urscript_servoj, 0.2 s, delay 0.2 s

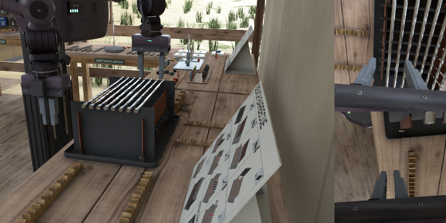R joints 112 76 -129 137 -74 -9 34, 305 -280 142, 0 0 -100, 92 40 0, 12. L joints 113 19 -110 114 -70 15 -63, 393 33 219, 0 0 -100, -92 -40 0, 52. Torso joints 783. Base. Camera 1006 -745 457, -54 77 -34, 81 58 2
servoj([1.9613, 1.3212, -2.2461, 2.3852, -1.2992, -0.1513, 0.5989]) # right
rq_move(227) # right
servoj([1.9728, 0.3378, -1.9228, 1.9846, -1.2229, 0.2559, -1.1012]) # left
rq_move(134) # left
set_torso([0.783])
set_base([0.000, 0.000, 0.0000])

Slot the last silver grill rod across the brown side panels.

servoj([1.9594, 1.3184, -2.2468, 2.3826, -1.2967, -0.1520, 0.5986]) # right
servoj([2.1277, 0.4871, -1.9023, 2.2960, -1.2015, 0.3240, -0.9384]) # left
rq_move(117) # left
set_base([0.000, 0.000, 0.0001])
